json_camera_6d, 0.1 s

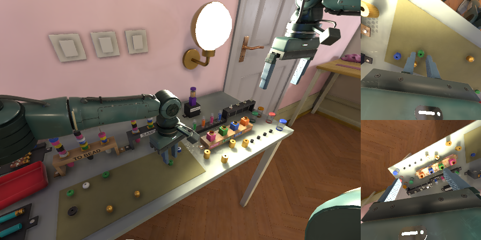R 303 -115 456, 0 81 59, -96 18 -24, 110. L -35 126 515, 0 80 60, -72 42 -56, 28. Base. Camera 1208, 0 -81 -59
{"right": {"position": [0.303, -0.115, 0.456], "rotation": [0.296, 0.565, -0.770, -0.955, 0.175, -0.239], "gripper": 0.110}, "left": {"position": [-0.035, 0.126, 0.515], "rotation": [0.697, 0.425, -0.578, -0.717, 0.418, -0.557], "gripper": 0.028}, "base": [0.000, 0.000, 0.000]}

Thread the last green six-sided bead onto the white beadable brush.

{"right": {"position": [0.303, -0.115, 0.456], "rotation": [0.296, 0.565, -0.770, -0.955, 0.175, -0.239], "gripper": 0.110}, "left": {"position": [-0.035, 0.132, 0.519], "rotation": [0.697, 0.425, -0.578, -0.717, 0.418, -0.558], "gripper": 0.028}, "base": [0.000, 0.000, 0.000]}
